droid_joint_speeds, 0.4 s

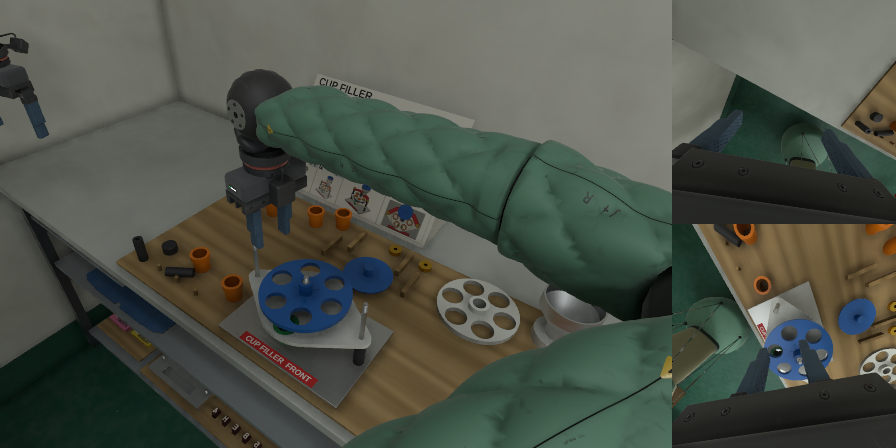R joints 122 51 -109 122 -71 85 3, 628 -198 214, 0 0 -100, 90 -44 0, 42. L joints 114 64 -101 107 103 -97 43, 714 405 237, 0 0 -100, 0 -100 0, 110. Torso joints 525. Base. Camera 167 -450 647, 75 24 -62, 33 -94 4

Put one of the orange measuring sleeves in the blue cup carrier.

[-0.14, -0.31, 0.05, -0.08, -0.04, -0.12, -0.23, 0.57, 0.00, 0.00, 0.00, 0.01, 0.00, 0.00, 0.01, 0.00, 0.002, 0.000, 0.000, 0.000]
